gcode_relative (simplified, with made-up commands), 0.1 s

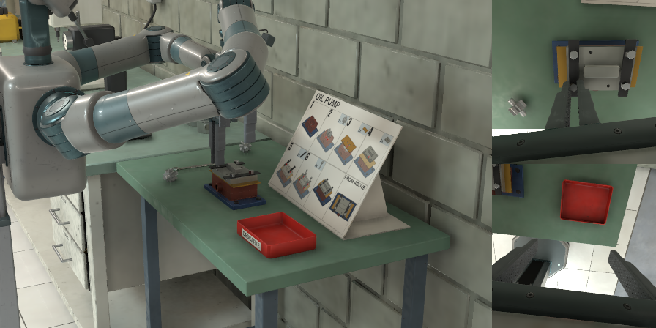R 428 -282 281, 0 0 -100, 0 -100 0, 128. L 521 58 96, -1 0 -100, 17 -99 0, 12. Camera -258 -1834 756, 40 86 -31, 91 -42 0

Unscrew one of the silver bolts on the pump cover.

T2 G91 G1 X-0.4 Y0.0 Z0.6 A-0.1 B-0.2 C1.9 S0.0
